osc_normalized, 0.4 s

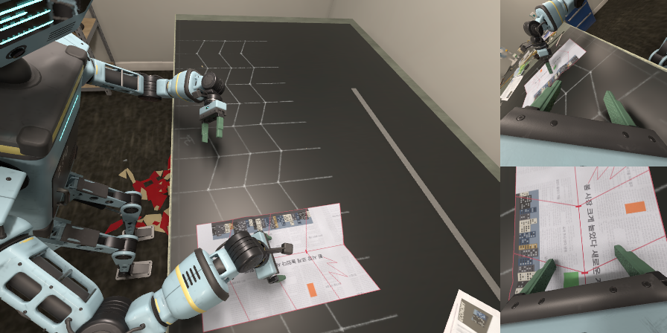R 669 -343 17, 53 7 -85, 12 -99 0, 110. L 517 86 115, -12 -89 -45, -58 43 -70, 80. Camera 499 -500 738, 17 57 -81, 98 -18 9

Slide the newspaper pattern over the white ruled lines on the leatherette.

[0.004, -0.199, 0.000, 0.006, -0.015, -0.018, -1.00, 0.000, 0.000, 0.000, 0.000, 0.000, 0.000, -0.45]
